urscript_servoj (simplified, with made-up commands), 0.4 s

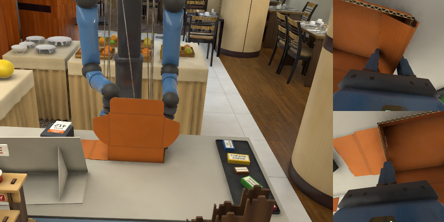R joints -19 2 97 -2 -96 25, 440 -99 859, 6 -1 -100, 11 99 0, 0. L joints -7 0 93 9 -80 1, 472 133 828, 20 -17 -97, 11 98 -15, 46. Torso joints 765. Base. Camera 1761 -69 1643, -89 15 -44, 14 99 6
right: servoj([-0.3275, 0.0289, 1.7016, -0.0269, -1.6736, 0.4375])
right: rq_move(255)
left: servoj([-0.1264, -0.0083, 1.6250, 0.1491, -1.4000, 0.0182])
left: rq_move(130)
set_torso([0.765])
set_base([0.000, 0.000, 0.0000])

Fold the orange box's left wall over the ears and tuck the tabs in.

right: servoj([-0.3234, 0.0293, 1.6684, -0.0236, -1.6561, 0.4338])
left: servoj([-0.2182, 0.0270, 1.5172, -0.0264, -1.3731, 0.1050])
left: rq_move(127)
set_torso([0.764])
set_base([0.000, 0.000, -0.0003])
